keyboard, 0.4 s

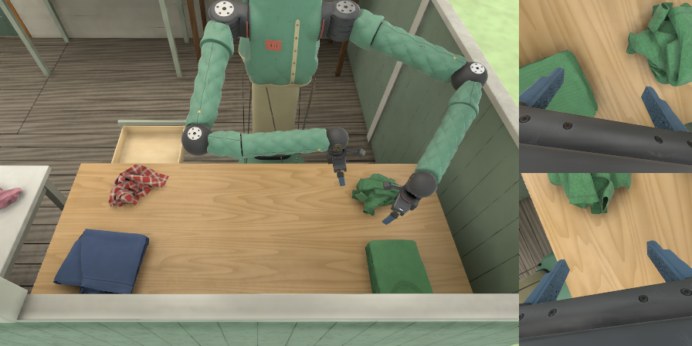R 341 1094 780, 29 96 0, -8 3 -100, 110. L 513 1108 609, -13 99 8, 55 0 83, 110. Base. Camera 2116, 0 82 57, 100 -1 0

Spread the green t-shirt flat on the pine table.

L> d4 f10 w3 e16
